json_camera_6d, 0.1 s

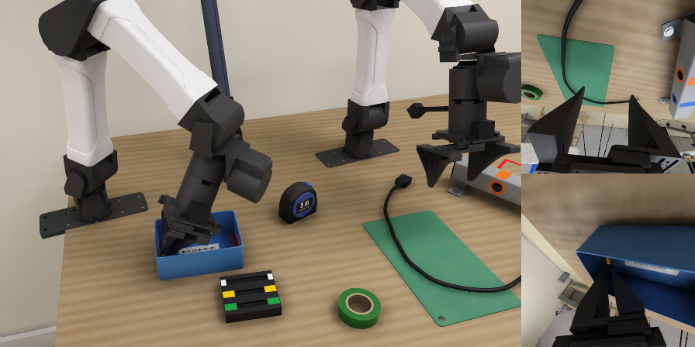R -156 126 775, -38 91 14, 87 30 40, 10. L 339 8 829, 9 97 25, 98 -13 17, 75. Camera 555, 0 -84 -54
{"right": {"position": [-0.156, 0.126, 0.775], "rotation": [-0.323, -0.274, 0.906, 0.867, 0.298, 0.399], "gripper": 0.010}, "left": {"position": [0.339, 0.008, 0.829], "rotation": [-0.197, -0.225, 0.954, 0.976, -0.131, 0.171], "gripper": 0.075}}

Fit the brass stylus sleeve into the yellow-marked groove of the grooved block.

{"right": {"position": [-0.158, 0.131, 0.780], "rotation": [-0.320, -0.271, 0.908, 0.870, 0.296, 0.395], "gripper": 0.010}, "left": {"position": [0.339, 0.008, 0.829], "rotation": [-0.197, -0.225, 0.954, 0.976, -0.131, 0.171], "gripper": 0.075}}
